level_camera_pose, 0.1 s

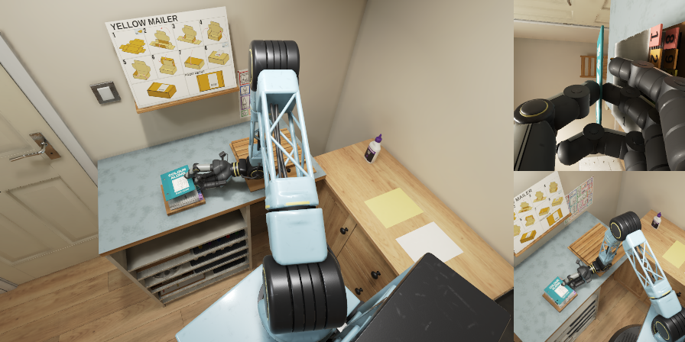R -272 798 658, -98 16 -7, 16 99 6, 0, tips 0 -10 174, 30 19 178, 0 10 175, -30 -25 119. Camera 906, 0 76 65, 100 0 0
R432700415402516493516599506000t500500500i500500500m500500500r500500500

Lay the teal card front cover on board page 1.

R432700415402519493519598506000t500515493m500480491
